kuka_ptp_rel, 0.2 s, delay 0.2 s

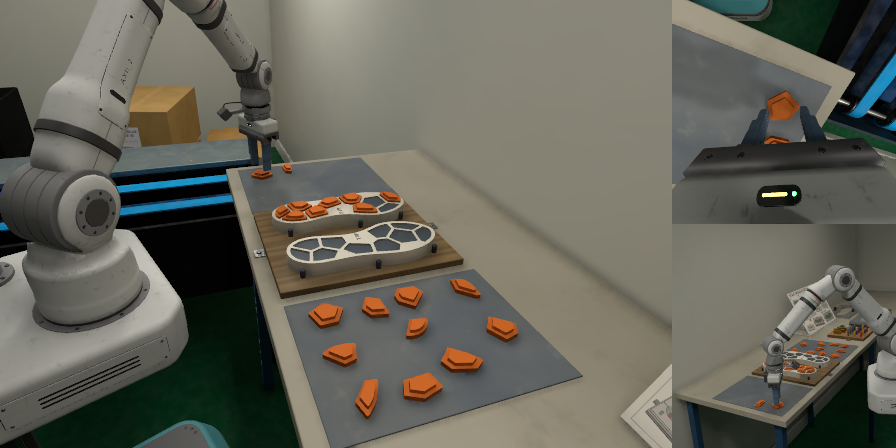R joints -33 35 98 0 47 27, 530 305 26, 0 0 -100, -10 99 0, 45. Torso joints 464. Base. Camera 27 -656 456, 54 68 -50, 79 -61 2

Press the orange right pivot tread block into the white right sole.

PTP_REL {A1 0.01, A2 0.65, A3 0.19, A4 0.01, A5 -0.83, A6 -0.02}
